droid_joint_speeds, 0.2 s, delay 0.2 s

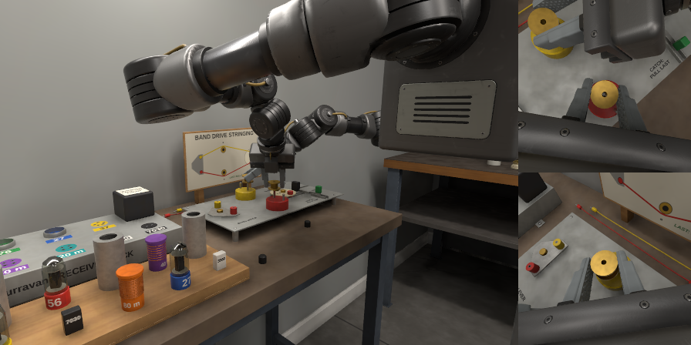R joints 57 20 -70 98 -39 -35 -104, 593 44 100, 49 63 -60, 79 -62 0, 33. L joints 75 26 -85 119 -67 -32 -59, 485 45 99, 33 -41 -85, -78 -62 0, 33. Torso joints 776. Base. Camera -110 659 309, 71 -67 -21, -68 -73 0

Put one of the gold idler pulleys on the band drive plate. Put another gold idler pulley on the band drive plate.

[-0.10, -0.01, -0.06, -0.10, 0.18, 0.04, -0.18, 1.00, -0.15, 0.02, -0.03, -0.09, 0.14, -0.10, -0.21, 0.79, 0.000, 0.000, 0.000, 0.00]
